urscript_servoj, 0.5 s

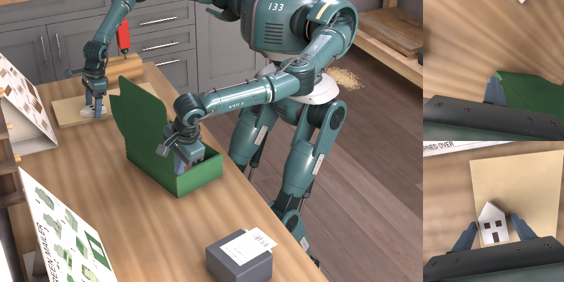R joints 93 60 -118 86 -93 57 -139, 511 -403 829, 17 -4 -99, -23 -97 0, 74. L joints 90 23 -91 42 106 -85 15, 631 202 957, -1 -27 -96, -5 -96 27, 0. Torso joints 385. Base. Camera 1399 1190 1877, -55 -62 -56, -73 68 -2
servoj([1.6202, 1.0478, -2.0533, 1.4929, -1.6314, 1.0026, -2.4252]) # right
rq_move(83) # right
servoj([1.5741, 0.4092, -1.5965, 0.7305, 1.8539, -1.4849, 0.2568]) # left
rq_move(255) # left
set_torso([0.385])
set_base([0.000, 0.000, 0.0000])

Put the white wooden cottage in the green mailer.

servoj([1.6202, 1.0462, -2.0521, 1.4885, -1.6249, 1.0084, -2.4306]) # right
rq_move(166) # right
rq_move(254) # left
